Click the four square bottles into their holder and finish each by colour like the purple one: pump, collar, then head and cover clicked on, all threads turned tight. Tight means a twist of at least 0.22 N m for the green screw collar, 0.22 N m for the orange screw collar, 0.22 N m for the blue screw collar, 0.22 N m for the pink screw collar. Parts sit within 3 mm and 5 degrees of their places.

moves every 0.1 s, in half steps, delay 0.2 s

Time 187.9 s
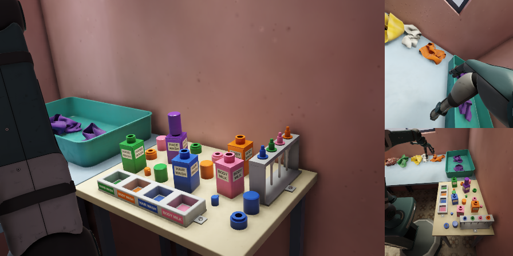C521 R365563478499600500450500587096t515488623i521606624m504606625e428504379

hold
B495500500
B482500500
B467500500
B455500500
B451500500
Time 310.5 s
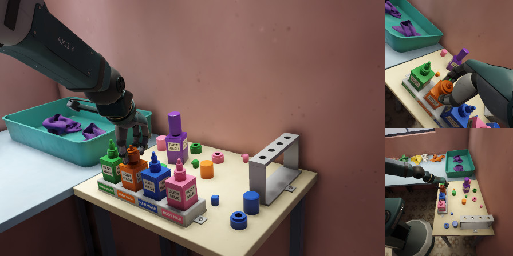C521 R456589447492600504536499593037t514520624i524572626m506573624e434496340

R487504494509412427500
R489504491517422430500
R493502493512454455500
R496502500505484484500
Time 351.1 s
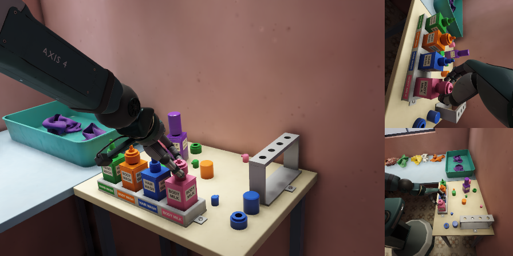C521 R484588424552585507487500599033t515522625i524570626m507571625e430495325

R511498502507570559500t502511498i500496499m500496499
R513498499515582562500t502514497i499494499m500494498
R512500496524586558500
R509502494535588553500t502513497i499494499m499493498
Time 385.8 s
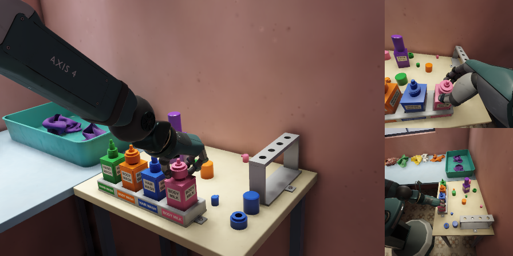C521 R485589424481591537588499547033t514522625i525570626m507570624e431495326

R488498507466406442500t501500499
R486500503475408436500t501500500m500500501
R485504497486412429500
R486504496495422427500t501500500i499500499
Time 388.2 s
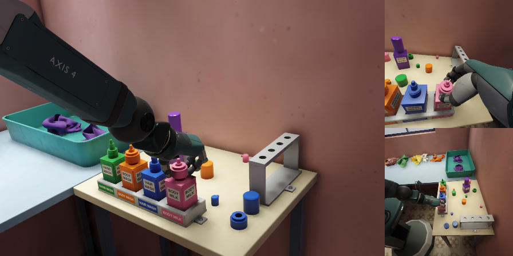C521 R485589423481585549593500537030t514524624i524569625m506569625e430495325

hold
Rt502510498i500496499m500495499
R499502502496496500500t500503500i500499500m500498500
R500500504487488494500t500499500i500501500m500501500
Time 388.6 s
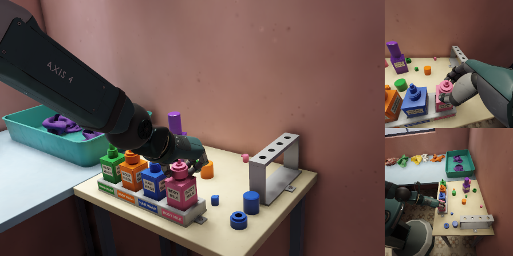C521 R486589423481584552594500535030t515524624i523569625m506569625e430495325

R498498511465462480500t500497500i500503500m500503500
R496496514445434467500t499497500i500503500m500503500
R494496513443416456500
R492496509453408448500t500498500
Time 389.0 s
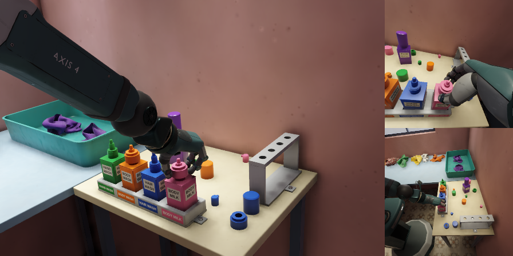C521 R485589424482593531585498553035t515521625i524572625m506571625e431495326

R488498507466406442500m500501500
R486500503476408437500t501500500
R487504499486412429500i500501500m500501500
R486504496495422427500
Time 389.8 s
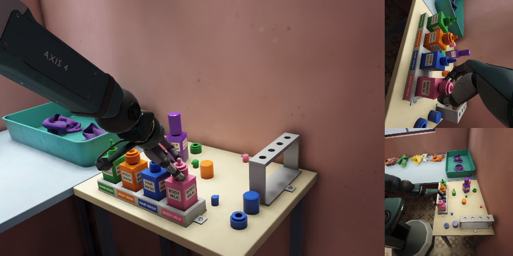C521 R484589424554584509485500599039t515520625i524574625m506573625e430495326

hold
R500500500
Rt500506500i500495500m500496501
R500498500499502502500
R502498501498504506500t500506500i500495500m500495500
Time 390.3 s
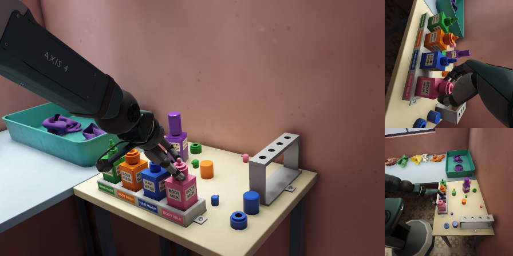C521 R484589424554584509484500599039t515520625i524574625m506573625e430495326

R503498502497514515500t500502500i500499500m500499500
R505498503499526528500t500507498i500498499m500497498
R508498503501548546500t501512497i499495499m500495498
R511498502507570559500t501514497i499494499m500494498
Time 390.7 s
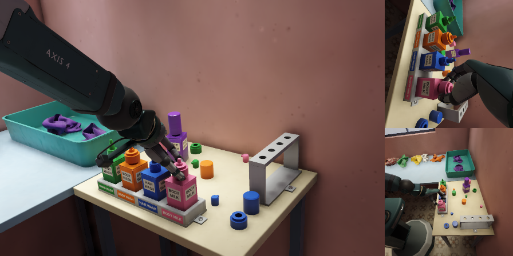C521 R485589424550587505489500599032t515523625i524570626m506570626e431495326

R512498500516582563500t502513497
R511500498524588558500t502513497i499494499m500493499
R510502492535588553500
R508502491542586549500m500493498
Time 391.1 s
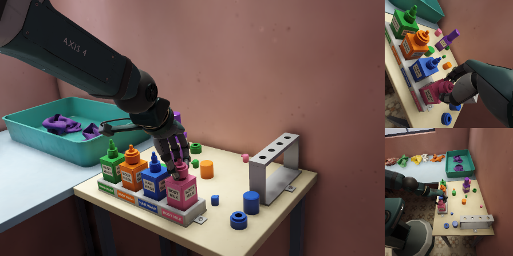C521 R485589424517598496528499596030t514525624i524569625m506570625e433495330

R505504489553582544500
R501506487560572536500
R500504488541542522500
R500502496515514507500
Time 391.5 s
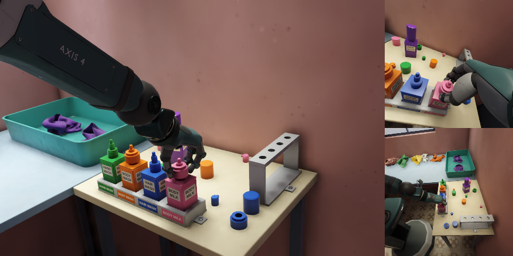C521 R485589424481593532586499552029t514525624i524569626m506570625e431495327

R502502501
hold
Rt502510498i500496499m500495500
R499500502496496500500t501503500i500499500m500498500
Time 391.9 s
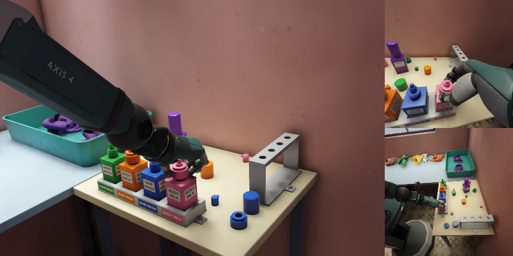C521 R485589423481584551594500535030t515525624i523569626m506570624e430495325

R500500504489488495500t500499500i500501500m500501500
R498498511465462480500t499497500i500503500m500503500
R497496512446432465500t499497500i500504500m500504500
R494496513444416454500
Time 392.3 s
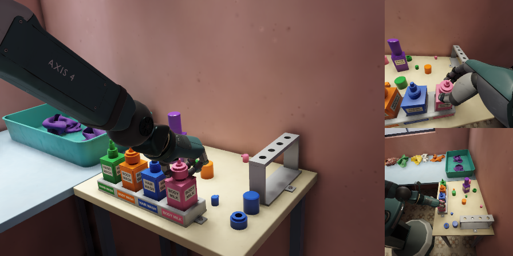C521 R485590423481586547592500538032t515523625i524570626m506571625e430495325

R493496510453410448500t500498500i500503500m500499500
R488498507465408444500i500501500m500499500
R486500503475408436500
R487502499486410429500
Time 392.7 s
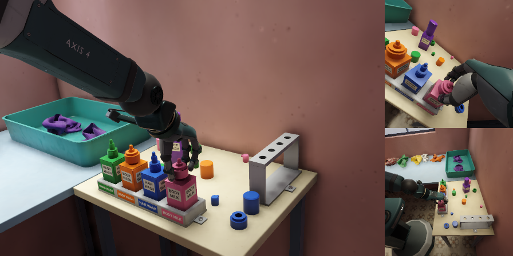C521 R485589424498600502555499584038t515521625i524574626m506574625e433495330

R486504496495422427500m500501501
R491504496500454452500
R496502500499484483500m500501500
hold
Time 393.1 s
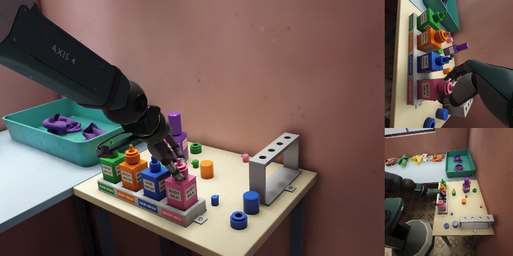C521 R485589424542591502498499600039t515520625i524574626m506573625e431495327

R499500502500500500500
hold
hold
R500500500501502503500t500506500i500493500m500495500
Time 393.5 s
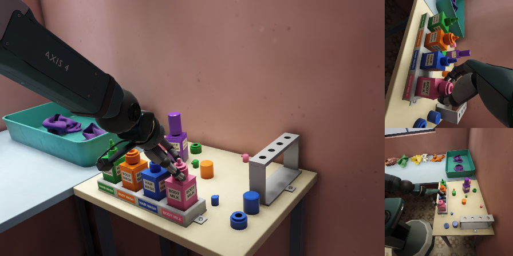C521 R484590424554584508484500599039t515520625i524574626m506574625e431495326

R500498500498506506500
R504498500497514515500t500506500i500493500m500495500
R506498502500526526500t500501499i500497499m500499500
R508498503502548544500t501507498i499495498m500498499
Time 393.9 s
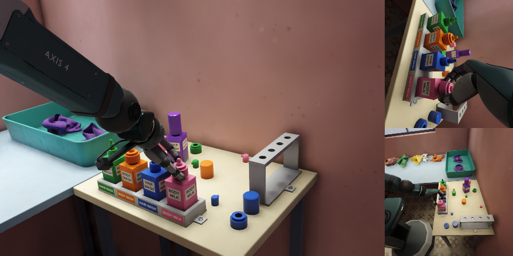C521 R484589424552585507486500599033t515523625i524570626m506571625e431495326

R511496502506570561500t502512497i499493498m500496498
R512496500515582562500t502516497i499492498m500495498
R511498498524586558500t502511498i499494499m500497499
R510500492535588553500
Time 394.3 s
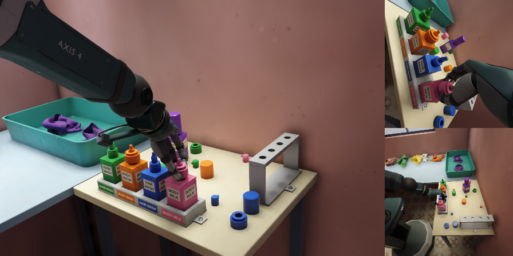C521 R485589424523597496521499598031t514523624i524568625m506570625e433495330

R508502491542586549500t503510498m500496499
R506504487556582543500t503512498i499493498m500495499
R504506486560572536500t504513497
R502504489540542523500t503514497m499494499
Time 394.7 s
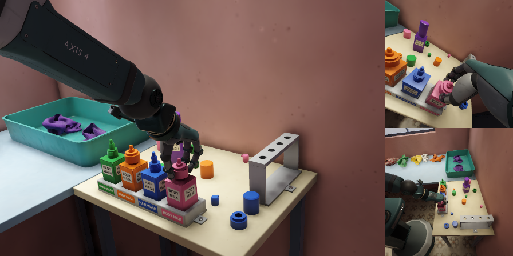C521 R485589424485597519576500564030t514524624i524568626m507570624e432495329

hold
R500500500502502501500t503513497i499492498
hold
R500500500
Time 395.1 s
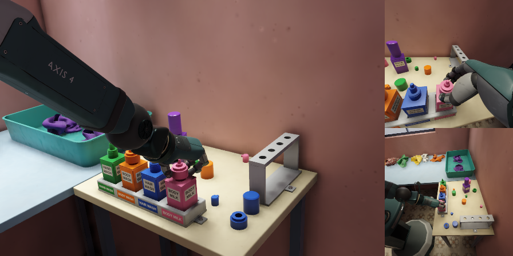C521 R485590424481584551594500535029t514524624i524568626m506570624e430495325

hold
Rt502509498i499495499m500496499
R499500502496496500500t500502500i500499500m500499500
R500500504484484492500t500499500i500502500m500502500
R498498511460456477500t500497500i500504500m500504500
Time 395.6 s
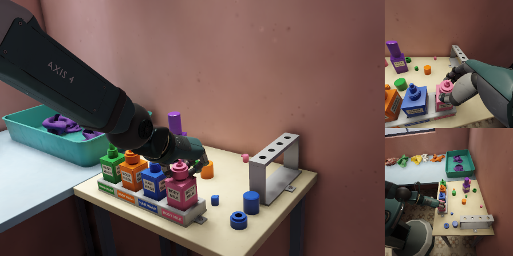C521 R486590423481584551594500535030t514524624i524568626m506570624e430495325

R496496514443428463500t500497500
R494496513445414453500
R492496509457408448500i500503500m500500501
R488498504467406441500i500502500
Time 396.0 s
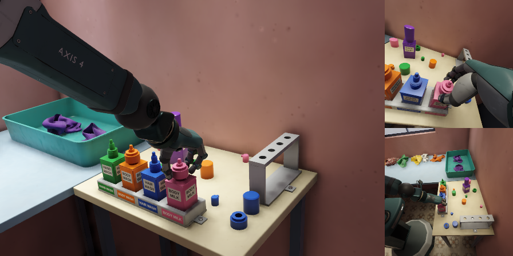C521 R485590424483595528583499556035t515522624i524571626m506573625e432495328

R487502501477408435500
R485504497489414429500t501500500
R488504497497426431500
R492502497500458460500m500501500
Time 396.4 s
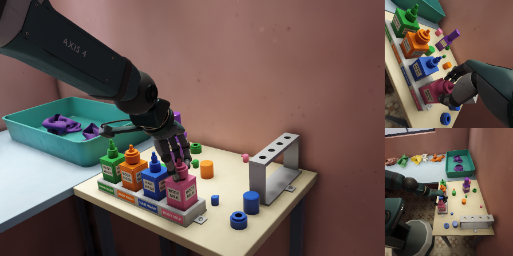C521 R485590424525597496519499598039t514520624i524574626m506573625e433495329

R497500501500488488500
R499500502
R500500500500500500500
hold
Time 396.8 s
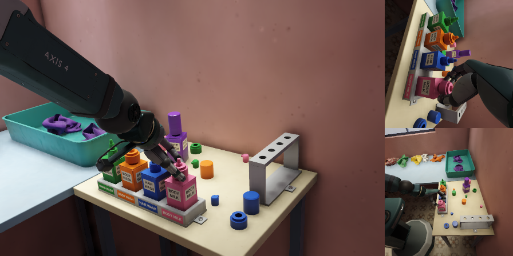C521 R485590424554584508484500599039t515520624i524574626m506574626e431495326

R500500500
Rt500505500i499493500m500495500
R500500500501502503500
R500500500500506507500t500505500i500493500m500495500
R503498502498514518500t500499500i500499499m500494500
R505498503498530532500t500504499i500496499m500498499
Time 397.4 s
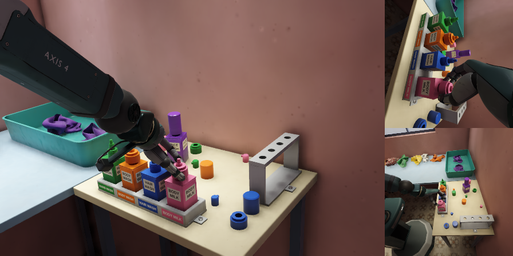C521 R484590424554584508485500599033t515523625i524570626m506571626e431495326

R509498504503554550500t501510498i499494499m500498499
R512496500509574560500t502516497i499492499m500497498
R513498499516584563500t503515497i499492498m500495498
R512500496525586557500t503515497i499491498m500494498
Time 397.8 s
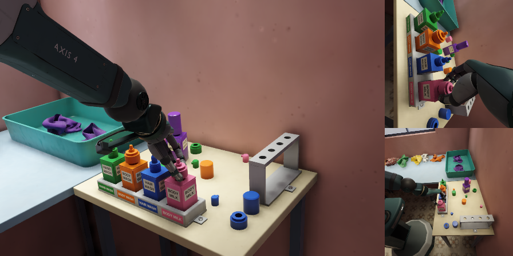C521 R485590424533594498509499600031t514522624i524568626m506569625e432495329

R510500492536586552500
R507502490546586546500
R503504488557580541500
R501506487557566534500
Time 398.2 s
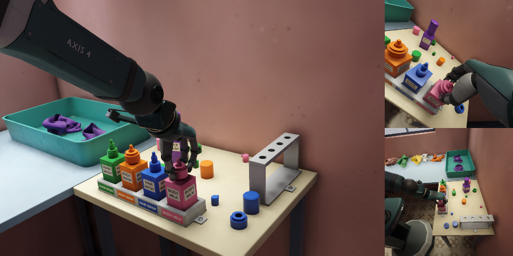C521 R485590424494600506561499579029t514524624i524568626m506568624e433495330

R501504491535538520500
R501502498513512506500
hold
Rt504515497m500496500
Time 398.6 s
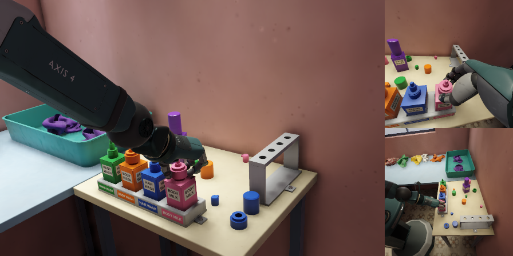C521 R485590423481584550594501535029t514523624i525568626m506568624e430495325

R497500501498498499500t503510498i499494498m500497500
R499500502496496500500t500502500i500499500m500499500
R500498504484484492500t500498500i500501500m500501500
R498496511460456477500t500496500i500503500m500503500
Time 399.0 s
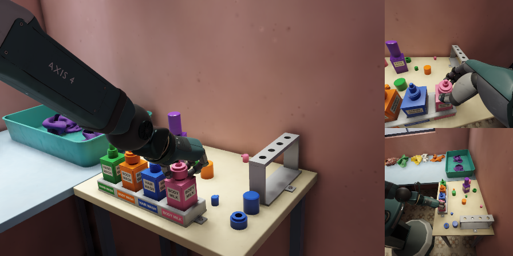C521 R486590423481584551594500535029t514524625i525568626m506568625e430495325

R496496514443428463500t500496500i500505500m500505500
R494496513445414453500
R492496509457408448500i500504500m500502500
R488498504467406441500t500500499i499502499
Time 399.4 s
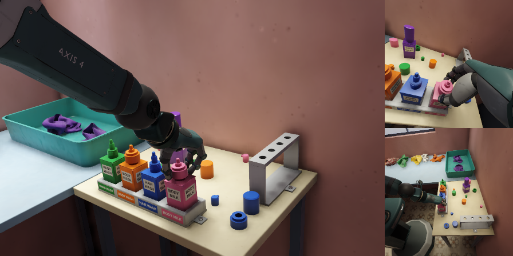C521 R485590424483594528583499556035t514520625i525571626m506570625e432495328

R487502501477408435500i499500499
R485504497489412429500t501501500
R486504496497428431500
R492502497500460460500
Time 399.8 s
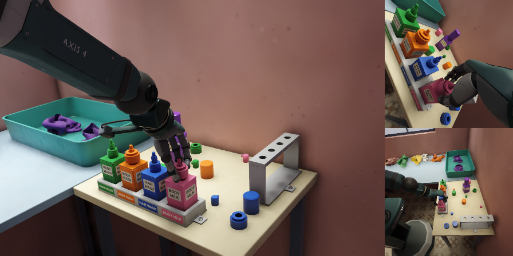C521 R485590424525597496519499598040t514519624i524575625m506573625e433495330

R497502501m500501501
hold
R500500500500500500500
hold
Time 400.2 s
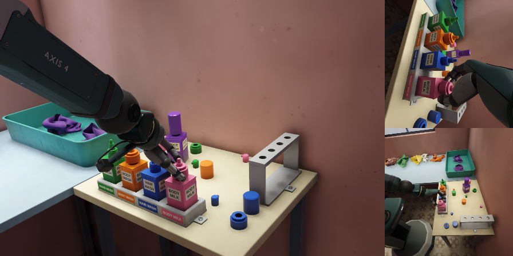C521 R485590424554584509484500599039t515519624i524574625m506574625e431495326

R500500500
Rt500505500i500495500m500494500
hold
R500500500500502504500t500505500i500495500m500494500
R500500500498506506500t500500499i500495500m500499500
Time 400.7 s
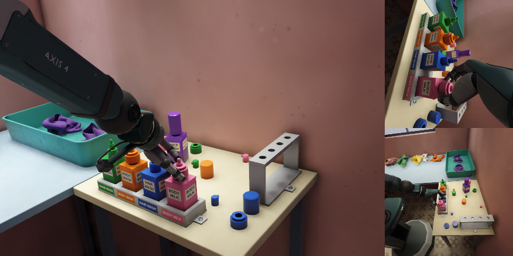C521 R485590424554584509484500599035t515522625i524572625m506571626e431495326

R502498501499510513500t500503499i500499500m500498499
R503498502499522523500t501508498i500498499m500496498
R508498503501536536500t501512498i499497499m500495498
R511498502503556550500
